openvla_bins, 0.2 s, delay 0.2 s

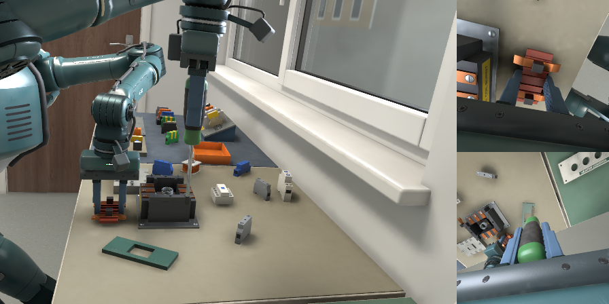R -50 -55 602, -12 95 30, 2 30 -95, 29. L -246 117 834, -11 95 30, -96 -3 -26, 35. Base. Camera 402, 12 -95 -29

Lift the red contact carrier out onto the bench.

128 128 128 128 128 128 0 128 128 128 128 128 128 117 128 128 128
